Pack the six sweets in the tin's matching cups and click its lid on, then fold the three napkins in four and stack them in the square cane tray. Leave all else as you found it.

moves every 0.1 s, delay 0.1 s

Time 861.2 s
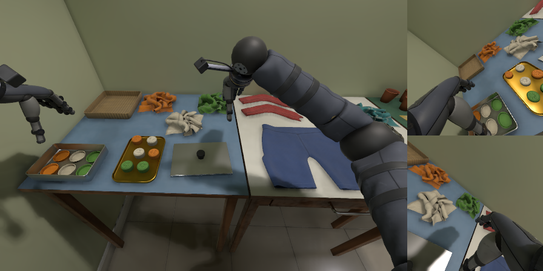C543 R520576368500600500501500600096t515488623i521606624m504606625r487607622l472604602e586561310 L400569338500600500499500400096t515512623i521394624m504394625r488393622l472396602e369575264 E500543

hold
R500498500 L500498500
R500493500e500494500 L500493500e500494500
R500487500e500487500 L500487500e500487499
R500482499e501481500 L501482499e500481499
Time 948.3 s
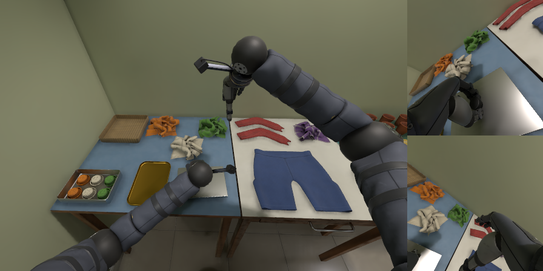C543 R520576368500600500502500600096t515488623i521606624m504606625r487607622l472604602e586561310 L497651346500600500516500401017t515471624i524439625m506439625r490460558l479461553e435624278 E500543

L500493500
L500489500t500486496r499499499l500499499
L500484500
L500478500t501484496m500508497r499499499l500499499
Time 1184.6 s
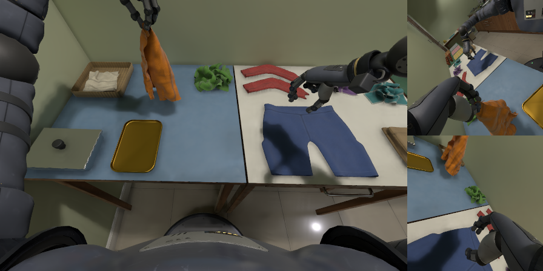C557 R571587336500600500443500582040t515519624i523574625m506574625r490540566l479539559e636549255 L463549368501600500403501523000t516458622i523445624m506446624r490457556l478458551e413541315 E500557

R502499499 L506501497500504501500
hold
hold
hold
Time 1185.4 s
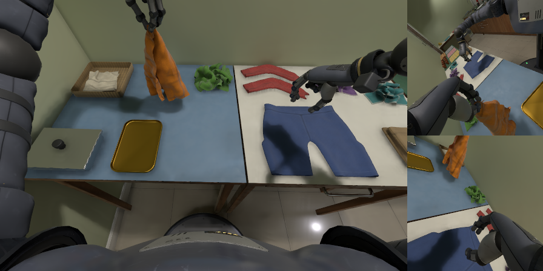C557 R572587335500600500443500582040t515519624i523574625m506574625r490540566l479539559e636549255 L464549367500600500404500526000t516458622i523445624m506446624r490457556l478458551e415540316 E500557

hold
hold
hold
hold
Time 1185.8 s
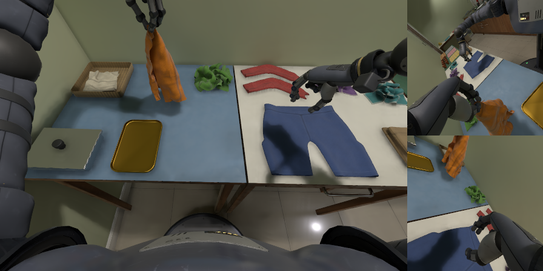C557 R572587335500600500443500582040t515519624i523574625m506574625r490540566l479539559e636549255 L464549367500600500404500526000t516458622i523445624m506446624r490457556l478458551e415540316 E500557

hold
hold
hold
hold
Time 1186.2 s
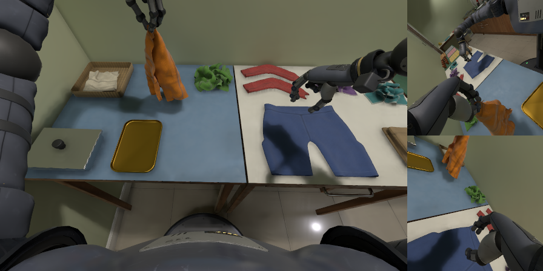C557 R572587335500600500443500582040t515519624i523574625m506574625r490540566l479539559e636549255 L464549367500600500404500526000t516458622i523445624m506446624r490457556l478458551e415540316 E500557

hold
hold
hold
hold
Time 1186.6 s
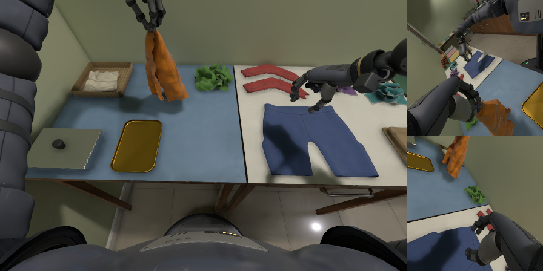C557 R572587335500600500443500582040t515519624i523574625m506574625r490540566l479539559e636549255 L464549367500600500404500526000t516458622i523445624m506446624r490457556l478458551e415540316 E500557

hold
hold
hold
hold
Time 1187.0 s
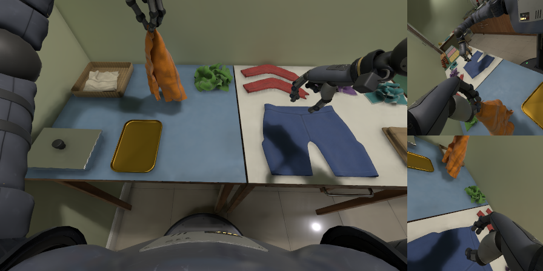C557 R572587335500600500443500582040t515519624i523574625m506574625r490540566l479539559e636549255 L464549367500600500404500526000t516458622i523445624m506446624r490457556l478458551e415540316 E500557

hold
hold
hold
hold
